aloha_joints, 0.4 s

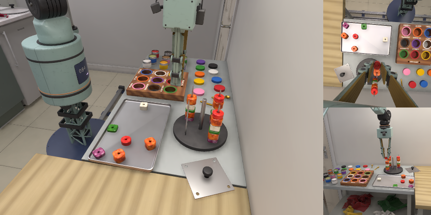R joints 29 36 99 0 47 -24, 712 -374 1049, -1 0 -100, 8 100 0, 29. Torso joints 153. Camera 768 -981 1365, -14 79 -59, 98 18 1
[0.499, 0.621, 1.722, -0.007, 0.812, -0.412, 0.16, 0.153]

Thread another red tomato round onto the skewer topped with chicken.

[0.469, 0.660, 1.603, 0.002, 0.881, -0.388, 0.15, 0.153]
